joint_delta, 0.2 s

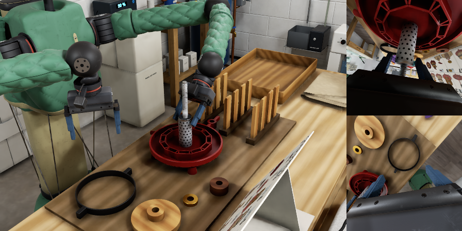R joints 107 55 -92 102 -79 99 -96, 767 -325 1095, 0 0 -100, -59 -81 0, 110. L joints 103 39 -104 101 126 -40 142, 811 -8 1007, 8 -74 -67, 99 11 0, 62. Torso joints 573. Camera 1529 -812 1629, -60 63 -49, 73 68 -3

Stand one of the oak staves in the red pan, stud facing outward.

L516502503498501479509500
